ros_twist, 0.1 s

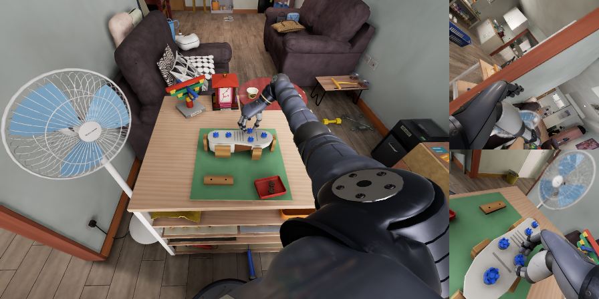R 545 -515 896, 0 0 -100, 39 92 1, 27, tips 15 26 124, 24 67 125, 6 68 126, -10 40 66, -21 39 59. L 459 419 1292, 52 -84 13, -85 -52 3, 96, tips 15 12 123, 21 -106 124, 4 -106 125, -13 -107 122, -28 -104 102. Base. Head -37 49. Camera 113 -47 1467, 53 -40 -75, -60 -80 0

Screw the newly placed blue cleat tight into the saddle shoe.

right_twist: {linear: {x: 0.008, y: -0.004, z: -0.004}, angular: {x: 0.00, y: 0.00, z: 0.00}}
right_gripper: {position: 0.016}
right_thumb: {thumb_x: 0.000, thumb_y: 0.000, thumb_z: 0.000}
right_index: {index_x: 0.008, index_y: -0.020, index_z: 0.001}
right_middle: {middle_x: 0.000, middle_y: -0.011, middle_z: 0.001}
right_ring: {ring_x: 0.000, ring_y: 0.000, ring_z: 0.000}
right_little: {little_x: 0.000, little_y: 0.000, little_z: 0.000}
left_twist: {linear: {x: 0.000, y: 0.000, z: 0.000}, angular: {x: 0.00, y: 0.00, z: 0.00}}
left_gripper: {position: 0.096}
left_thumb: {thumb_x: 0.000, thumb_y: 0.000, thumb_z: 0.000}
left_index: {index_x: 0.000, index_y: 0.000, index_z: 0.000}
left_middle: {middle_x: 0.000, middle_y: 0.000, middle_z: 0.000}
left_ring: {ring_x: 0.000, ring_y: 0.000, ring_z: 0.000}
left_little: {little_x: 0.000, little_y: 0.000, little_z: 0.000}
cmd_vel: {linear: {x: 0.000, y: 0.000}, angular: {z: 0.00}}
head: {pan: 0.00, tilt: 0.00}
